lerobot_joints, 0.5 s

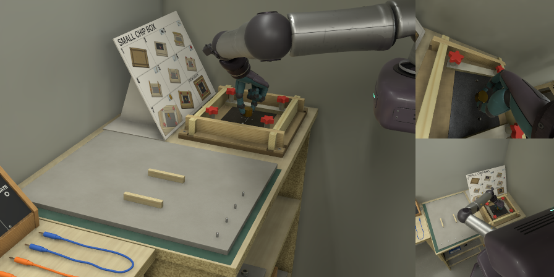R joints -25 96 -73 82 55 59 78, 509 -241 53, 0 -1 -100, -49 -87 1, 14, tips 15 27 124, 15 66 126, 6 45 62, -10 42 57, -22 41 51. Torso joints 846. Base. Camera 134 1230 630, 29 -86 -41, -94 -34 4
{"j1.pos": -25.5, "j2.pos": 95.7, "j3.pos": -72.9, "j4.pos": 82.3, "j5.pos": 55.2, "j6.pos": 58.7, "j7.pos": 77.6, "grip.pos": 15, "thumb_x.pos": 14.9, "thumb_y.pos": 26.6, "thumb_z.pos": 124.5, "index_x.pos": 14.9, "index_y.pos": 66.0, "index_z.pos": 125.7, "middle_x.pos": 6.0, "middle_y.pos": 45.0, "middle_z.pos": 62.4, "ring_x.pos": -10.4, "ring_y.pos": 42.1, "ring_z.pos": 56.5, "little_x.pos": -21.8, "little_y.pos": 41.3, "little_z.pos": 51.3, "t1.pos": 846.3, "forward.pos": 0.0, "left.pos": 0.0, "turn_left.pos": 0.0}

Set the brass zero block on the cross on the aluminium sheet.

{"j1.pos": -25.1, "j2.pos": 96.4, "j3.pos": -72.3, "j4.pos": 82.1, "j5.pos": 55.5, "j6.pos": 57.8, "j7.pos": 77.7, "grip.pos": 0, "thumb_x.pos": 15.9, "thumb_y.pos": 39.8, "thumb_z.pos": 121.0, "index_x.pos": 16.8, "index_y.pos": 52.1, "index_z.pos": 121.5, "middle_x.pos": 6.5, "middle_y.pos": 44.6, "middle_z.pos": 62.7, "ring_x.pos": -10.2, "ring_y.pos": 41.9, "ring_z.pos": 56.6, "little_x.pos": -21.1, "little_y.pos": 40.7, "little_z.pos": 51.4, "t1.pos": 846.3, "forward.pos": -0.1, "left.pos": 0.0, "turn_left.pos": 0.0}
